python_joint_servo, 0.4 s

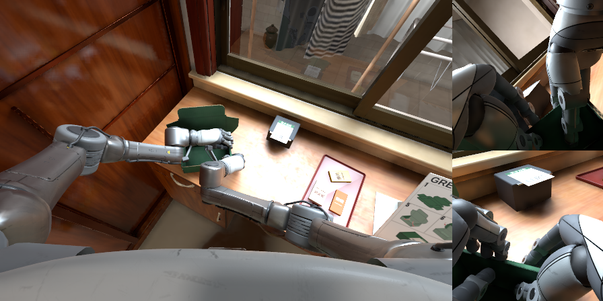R joints 24 1 -68 64 -25 -88 167, 572 -4 33, 59 17 -79, 22 -97 -5, 4, tips 17 40 133, 23 59 134, 7 59 133, -11 59 130. L joints 49 31 -101 63 31 37 19, 605 14 70, 19 -56 -80, -8 81 -58, 9, tips 16 -38 135, 25 -64 136, 7 -62 135, -11 -64 131. Torso joints 932. Base. Head 2 58. Camera 121 2 816, 53 2 -85, 4 -100 0
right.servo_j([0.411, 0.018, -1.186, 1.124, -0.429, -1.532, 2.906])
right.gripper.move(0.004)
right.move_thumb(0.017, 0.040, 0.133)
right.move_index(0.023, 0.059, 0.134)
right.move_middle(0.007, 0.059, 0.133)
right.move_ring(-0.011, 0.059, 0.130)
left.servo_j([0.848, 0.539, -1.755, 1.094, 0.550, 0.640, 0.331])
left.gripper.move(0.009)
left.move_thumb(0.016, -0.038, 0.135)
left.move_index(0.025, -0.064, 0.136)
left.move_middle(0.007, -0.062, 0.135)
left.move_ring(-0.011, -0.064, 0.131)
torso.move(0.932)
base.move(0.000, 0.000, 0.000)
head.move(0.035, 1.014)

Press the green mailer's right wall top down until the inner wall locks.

right.servo_j([0.415, 0.011, -1.185, 1.100, -0.423, -1.517, 2.913])
right.gripper.move(0.000)
right.move_thumb(0.013, 0.071, 0.119)
right.move_index(0.022, 0.042, 0.127)
right.move_middle(0.006, 0.050, 0.129)
right.move_ring(-0.011, 0.057, 0.129)
left.servo_j([0.846, 0.526, -1.773, 1.060, 0.552, 0.646, 0.339])
left.gripper.move(0.000)
left.move_index(0.023, -0.049, 0.130)
left.move_middle(0.007, -0.055, 0.133)
torso.move(0.931)
